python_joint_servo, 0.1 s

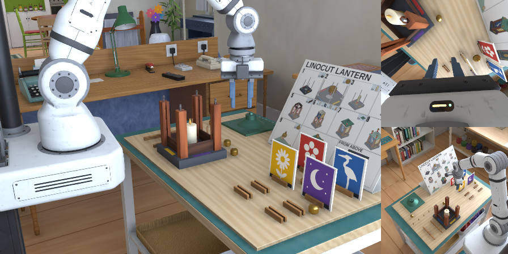R joints 5 21 116 1 43 -71, 518 -37 1031, 0 1 -100, 91 -42 -1, 34. Torso joints 572. Base. Camera -30 -1060 1368, 34 88 -33, 93 -37 -3
arm.servo_j([0.084, 0.374, 2.024, 0.010, 0.746, -1.233])
arm.gripper.move(0.034)
torso.move(0.572)
base.move(0.000, 0.000, 0.000)

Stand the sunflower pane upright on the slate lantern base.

arm.servo_j([0.198, 0.464, 1.919, 0.004, 0.757, -1.621])
